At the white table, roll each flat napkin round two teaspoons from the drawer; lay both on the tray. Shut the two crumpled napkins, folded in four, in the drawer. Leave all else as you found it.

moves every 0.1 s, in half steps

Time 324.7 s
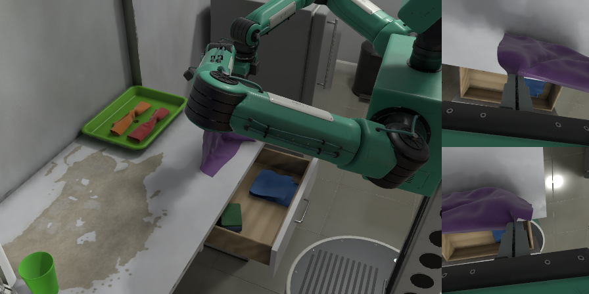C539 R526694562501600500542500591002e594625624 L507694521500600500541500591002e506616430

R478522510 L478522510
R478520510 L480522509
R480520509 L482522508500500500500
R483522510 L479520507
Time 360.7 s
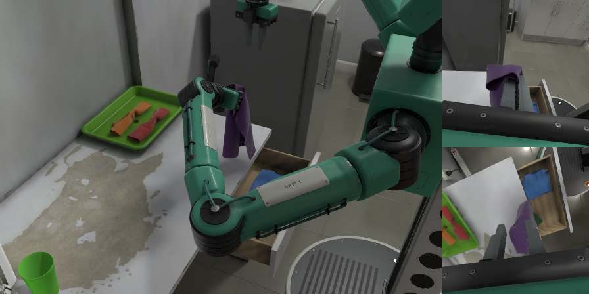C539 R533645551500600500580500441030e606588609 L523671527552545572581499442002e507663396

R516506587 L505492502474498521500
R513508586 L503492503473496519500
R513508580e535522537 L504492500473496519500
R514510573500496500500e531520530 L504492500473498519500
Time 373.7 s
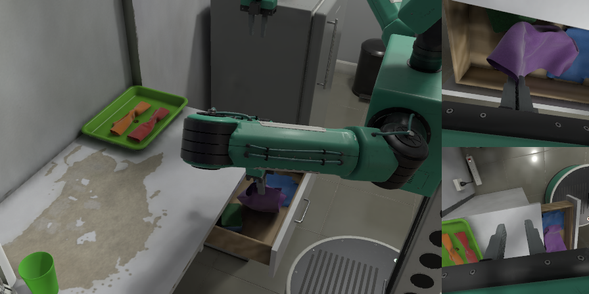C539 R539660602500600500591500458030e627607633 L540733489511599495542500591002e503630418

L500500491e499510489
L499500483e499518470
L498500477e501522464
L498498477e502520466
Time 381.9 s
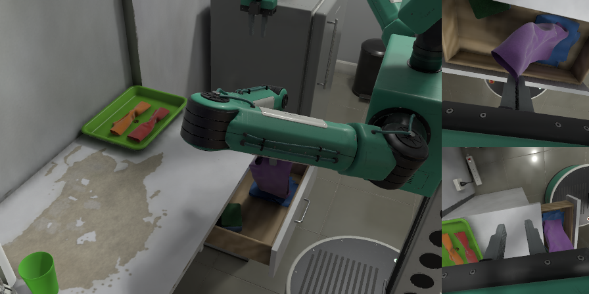C539 R539660601500600500591500458030e627607633 L549716502511599495542500591002e503626428

L502500499
L501500497
L495508485
L488516468e499506470
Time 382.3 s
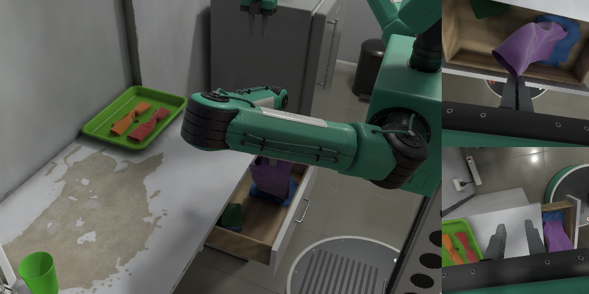C539 R539660602500600500591500458030e627607633 L548716501511599495542500591002e503626427

L485522458
L485522458
L485522458
L484520461
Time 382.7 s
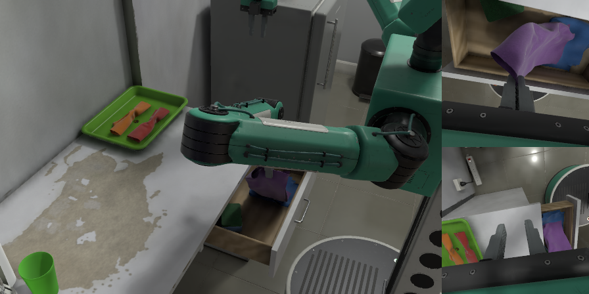C539 R539660602500600500591500458030e627607633 L545721493511599495542500591002e503629418

L485520463
L487518466
L487518466
L489518467e505506467
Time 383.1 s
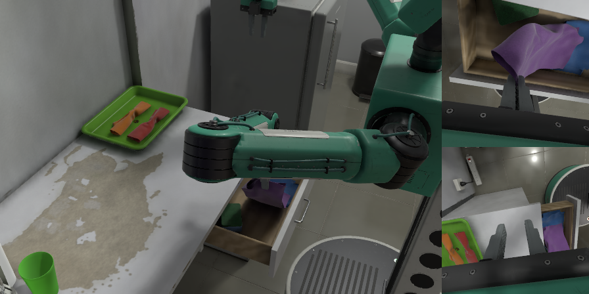C539 R539660602500600500591500458030e627607633 L542725486511599495542500591002e504632409

L489516467
L488516468
L488516468
L488516470
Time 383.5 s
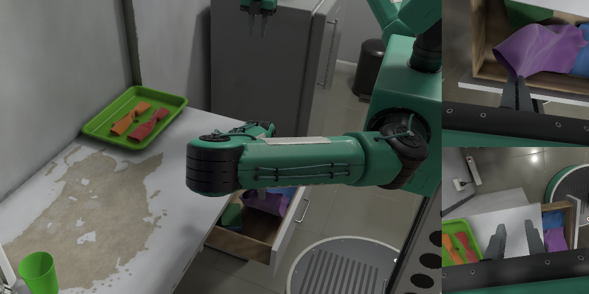C539 R539660601500600500591500458030e627607632 L539729479511599495542500591002e506633402

L489514472e506520466
L491514471e508534461
L492514473e509534463
L490514474e509518467
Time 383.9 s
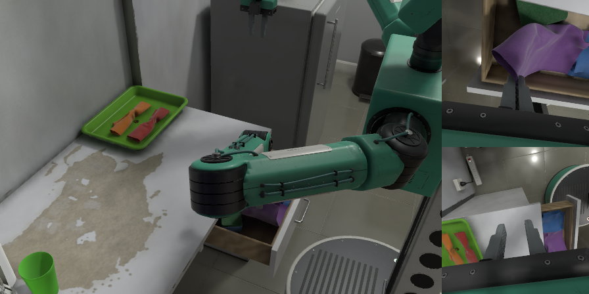C539 R539660601500600500591500458030e627607633 L537733473511599495542500591002e508639394

L492508484
hold
hold
L502498499
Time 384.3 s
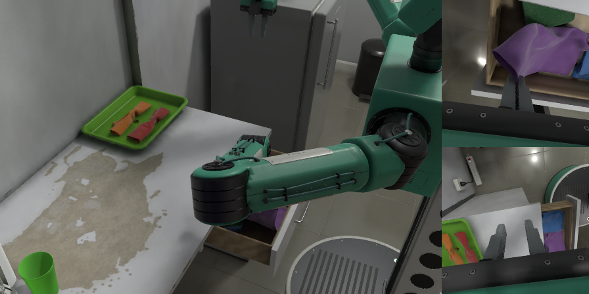C539 R539660601500600500591500458030e627607633 L536734471511599495542500591002e509640392

hold
L503500501
L506502508498500501500
L508504518496500502500
L508506523496500502500
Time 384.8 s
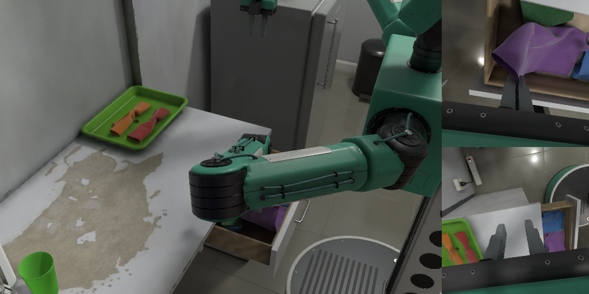C539 R539660601500600500591500458030e627607632 L537735473511599494542501591002e507640395

L508506523497500503500
L510508522497500503500
L510510522495500503500
L510512522
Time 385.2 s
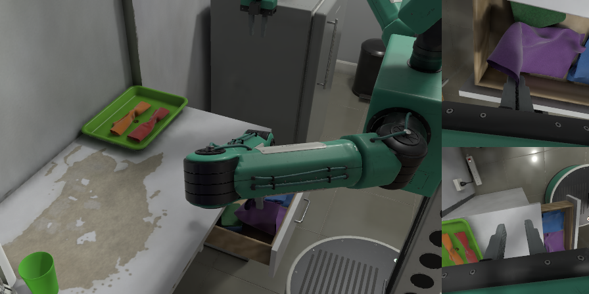C539 R539660601500600500591500458030e627607632 L538737478509599491542505591002e504641405

L509512520496500502500
L509514520495498504500
L510516522492500506500
L510520522491500504500
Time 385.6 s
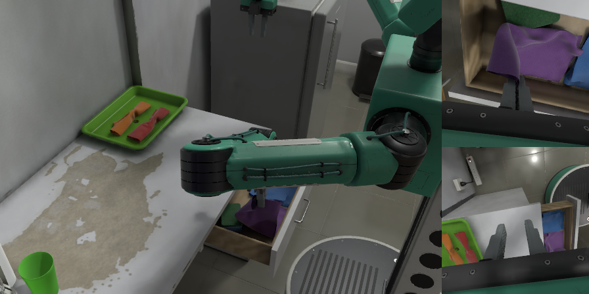C539 R539660601500600500591500458030e627607633 L540739482507599487541509591002e502643414

L508522523491500504500
L508524523493500503500
L510526522493500503500e496514559
L509526520491500504500
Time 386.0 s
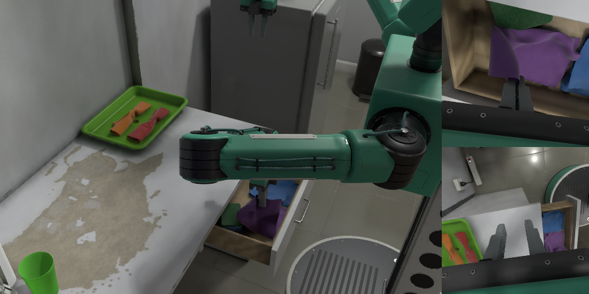C539 R539660602500600500591500458030e627607633 L541745487505598481541515590002e500646427

L509522520492500506500
L508520518492500506500
L508520516491500504500
L508520516489500505500
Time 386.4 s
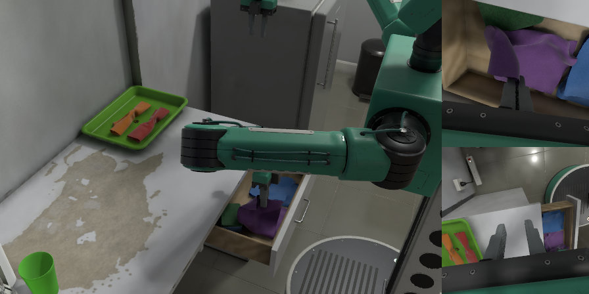C539 R539660602500600500591500458030e627607632 L543750492501596473540524588002e500649438

L507520515489500505500
L507520515489500505500
L505518515489500505500
L507516515490500507500
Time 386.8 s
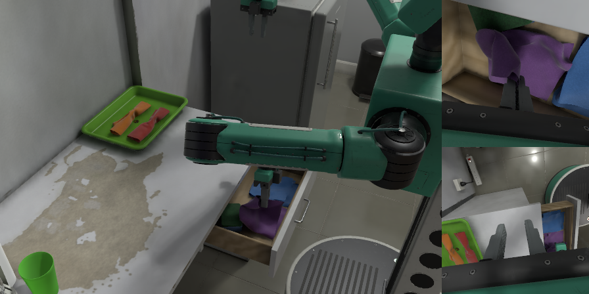C539 R539660602500600500591500458030e627607632 L544754495498594466539531586002e502653448

L508514514492500506500
L507514515491500504500
L506514513491500504500
L508512512491500504500
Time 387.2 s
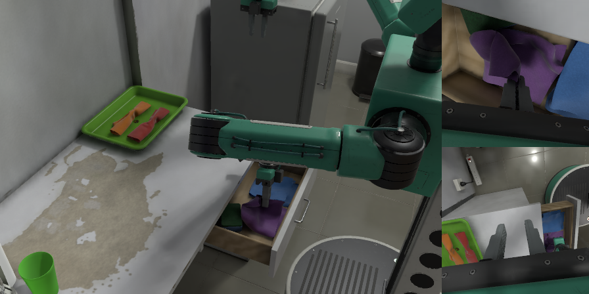C539 R539660602500600500591500458030e627607632 L545758499495591459538540584002e504657457

L508512512493500503500
L506512513493500503500
L505510511494500505500
L504504505495500504500
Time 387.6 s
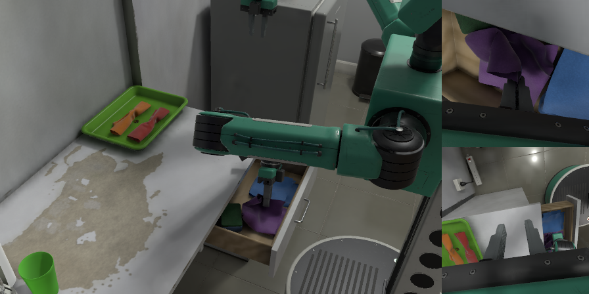C539 R539660602500600500591500458030e627607632 L547761501492588454536546581002e506660464

hold
hold
L504500498495500503500
L506502499487500506500e513502534
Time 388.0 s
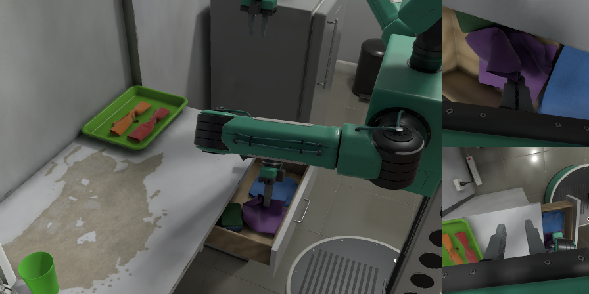C539 R539660602500600500591500458030e627607632 L547761502491587452536548580002e507660466

L508502503484500508500
L506498504485500507510
L506496504491500504500
L503496503496500502515
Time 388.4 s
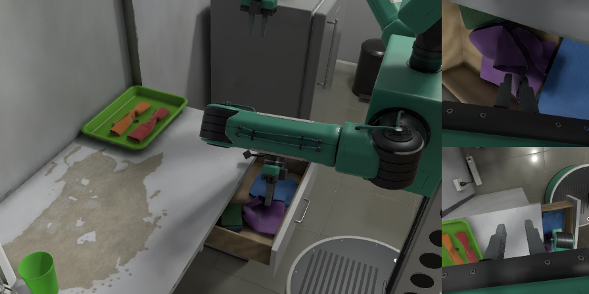C539 R539660602500600500591500458030e627607632 L548761503488581443534557575012e510661473

L503496505498500501500
L503496507498500501500
L507494510
L508494512
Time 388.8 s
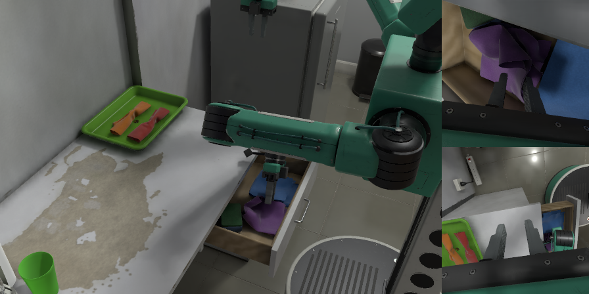C539 R539660602500600500591500458030e627607632 L549760504487580442533558574025e511661475

L507494515
L507496515
L508496518
L508494518
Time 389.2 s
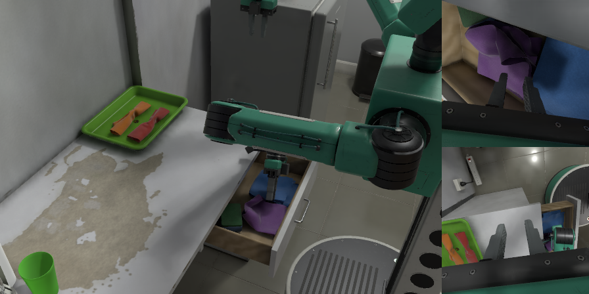C539 R539660602500600500591500458030e627607632 L550759508487581442533558574025e512662478

L506496513
hold
hold
L501498497
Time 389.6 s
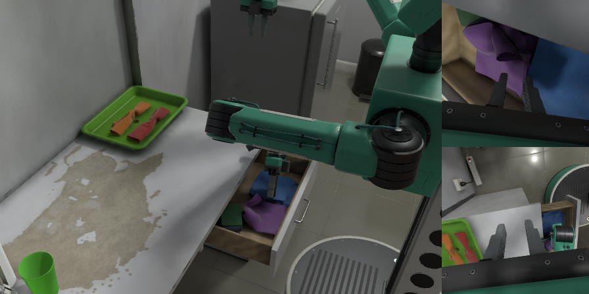C539 R539660602500600500591500458030e627607632 L551759510487581442533558574025e513662479

L501498497500500500497
L501488497504500498500
L499472498511500495500
L497466495516500492500
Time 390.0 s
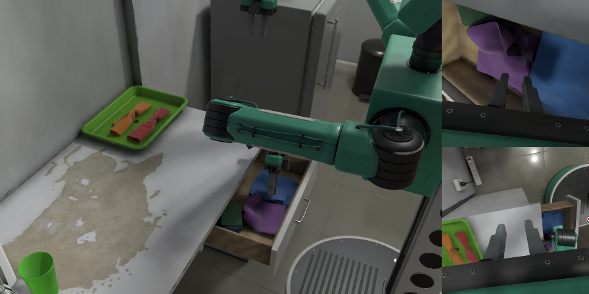C539 R539660602500600500591500458030e627607632 L551756510489584446535554577022e512660477

L497472493518500492496
L495480489519502493500
L491488484521502497496e479474455
L485494476520502500500
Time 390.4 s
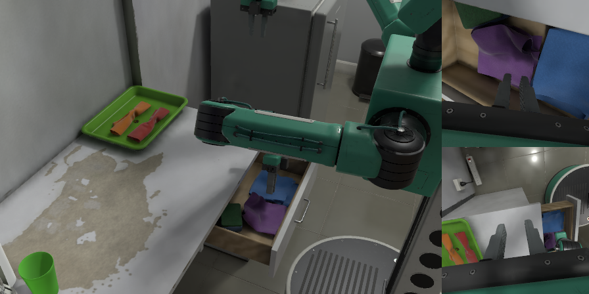C539 R539660602500600500591500458030e627607632 L549752507492591459537541583014e507655467

L480496472520502500496
L481496467520502500500
L480496465522502499497
L482496471522504499500
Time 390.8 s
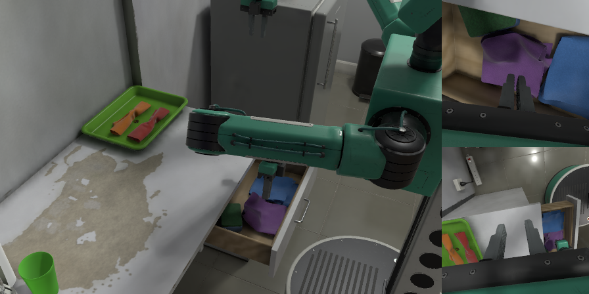C539 R539660602500600500591500458030e627607633 L545752501491596473539528588005e503651453

L483498477522504499497
L486504484518502501500
L487514491512502503500
L489524496511502504500
